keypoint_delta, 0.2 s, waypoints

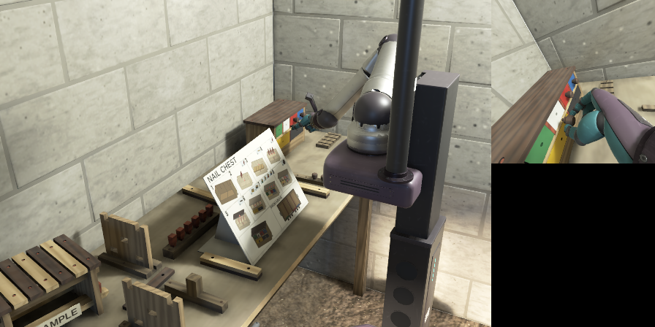R 180 785 1998, -72 55 42, 51 1 86, 8, tips 15 31 124, 16 62 125, 7 45 63, -10 43 56, -22 42 51. Base. Camera 930, -1 43 90, 100 3 0

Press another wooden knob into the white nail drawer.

R502509512499488514492488500t503516495i502484494m500500500r500499500l501499500 B500500500
